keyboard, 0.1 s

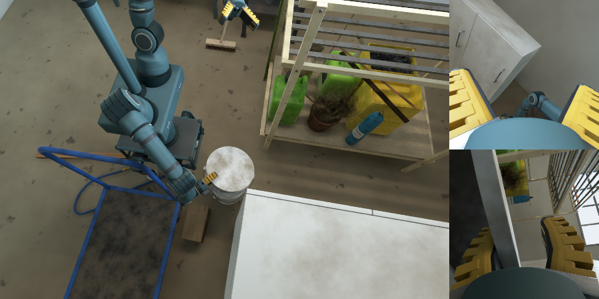R -58 1312 368, 81 0 59, 0 -100 0, 40. L 50 615 695, 23 13 -97, -86 -43 -26, 87. Camera 1922, 0 93 37, 100 0 0

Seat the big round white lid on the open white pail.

R> r1 s1 k1 j2 x1
